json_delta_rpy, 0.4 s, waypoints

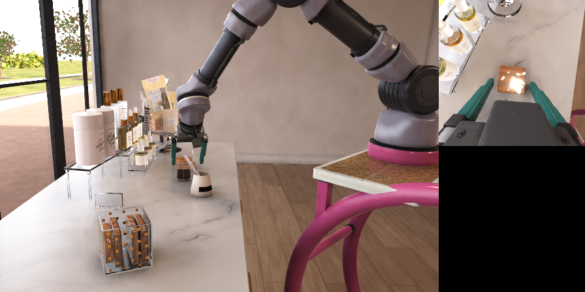R 761 233 33, 42 -26 -87, -52 -85 0, 80. Camera -122 953 358, 70 -68 -24, -69 -72 2

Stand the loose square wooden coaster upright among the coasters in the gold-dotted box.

{"arm": {"position": {"x": 0.0, "y": 0.0, "z": -16.0}, "rotation": {"roll": 0.1, "pitch": -0.1, "yaw": 0.5}, "grip": 0.50}}
